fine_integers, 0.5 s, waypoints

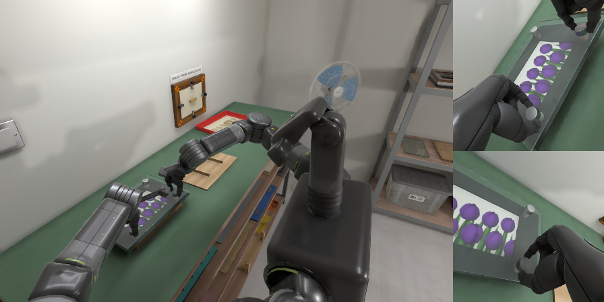R 535 -87 77, 0 0 -100, 97 -25 0, 13, tips 13 28 124, 16 65 126, 7 45 62, -11 43 56, -22 41 51. L 533 113 79, 0 0 -100, -87 50 0, 13, tips 16 -28 124, 15 -66 126, 7 -45 63, -10 -42 56, -22 -42 51. Base. Camera 43 441 652, 41 -76 -50, -88 -48 1
53546,-8738,7739,-24844,-19221,-52,1266,1303,2758,12427,1567,6534,12596,683,4515,6239,-1055,4278,5573,-2193,4144,5105,53264,11258,7884,-15744,27159,-48,1268,1619,-2785,12444,1484,-6611,12596,691,-4496,6303,-992,-4185,5624,-2182,-4183,5060,0,0,0

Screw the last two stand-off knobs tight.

53604,-8729,7621,-18209,-25595,17,1834,1438,2259,12426,1565,7096,12591,634,4294,7109,-1049,4128,6182,-2157,3975,5594,53273,11318,7829,-20068,24153,-9,1889,1554,-2282,12440,1486,-7100,12546,592,-4318,7158,-987,-4074,6198,-2089,-3951,5685,0,3,2
